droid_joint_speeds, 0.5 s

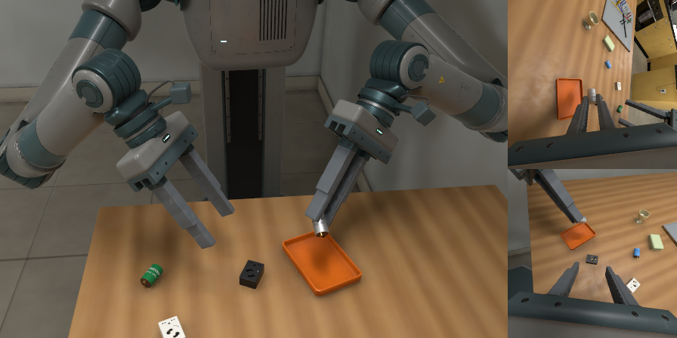R joints 48 32 -29 117 -110 98 -5, 608 -129 101, 27 51 -82, 88 -47 0, 64. L joints 57 32 -51 122 57 -80 100, 617 33 106, 44 -53 -72, 29 -68 67, 19. Torso joints 606. Camera 1169 -151 615, -80 12 -59, 14 99 0

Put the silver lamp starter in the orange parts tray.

[0.09, 0.10, -0.05, 0.03, 0.12, -0.04, 0.06, 0.50, 0.12, -0.01, -0.25, 0.01, -0.16, -0.08, -0.47, 1.00, -0.001]
